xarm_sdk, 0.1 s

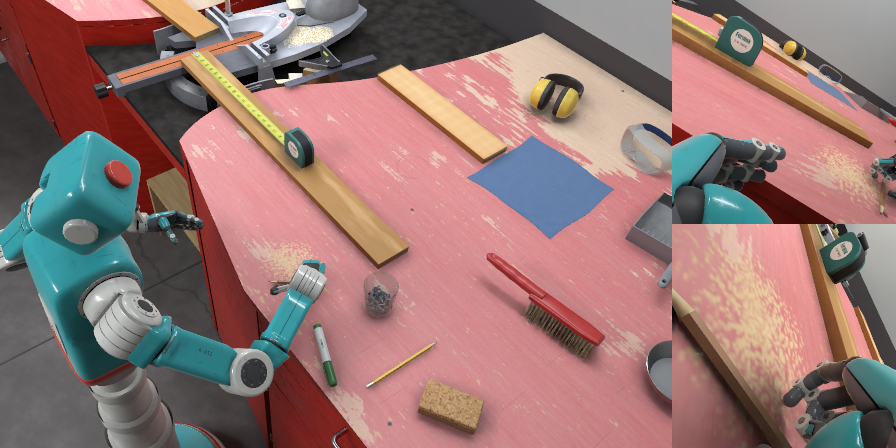R 424 -113 921, 15 6 -99, 60 79 14, 15, tips 10 14 72, 11 49 72, 4 29 49, -7 26 44, -14 26 40. L 261 116 978, 31 -94 -11, -94 -33 13, 63, tips 10 8 81, 14 -69 82, 3 -70 83, -8 -70 80, -19 -69 68. Camera -56 -766 2052, 42 50 -76, 80 -60 4
right.set_servo_cartesian([423.8, -113.5, 921.5, 171.9, 4.9, 141.8])
right.set_gripper_position(207)
right.move_thumb(10.4, 13.5, 72.1)
right.move_index(10.7, 49.0, 72.5)
right.move_middle(4.0, 28.7, 49.1)
right.move_ring(-6.5, 26.4, 43.7)
right.move_little(-14.2, 25.6, 39.6)
left.set_servo_cartesian([260.8, 115.5, 977.9, 130.2, -80.3, -21.4])
left.set_gripper_position(850)
left.move_thumb(9.9, 7.6, 81.3)
left.move_index(13.9, -69.4, 82.1)
left.move_middle(2.6, -69.7, 82.7)
left.move_ring(-8.3, -70.2, 80.2)
left.move_little(-18.6, -68.6, 67.6)

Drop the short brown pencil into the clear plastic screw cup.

right.set_servo_cartesian([423.8, -113.4, 920.8, 171.9, 5.2, 141.8])
right.set_gripper_position(110)
right.move_thumb(11.3, 18.9, 71.9)
right.move_index(10.7, 44.1, 72.5)
right.move_middle(3.8, 28.8, 49.4)
right.move_ring(-6.6, 26.4, 43.0)
right.move_little(-14.0, 25.5, 39.8)
left.set_servo_cartesian([260.8, 115.4, 977.9, 130.4, -80.3, -21.6])
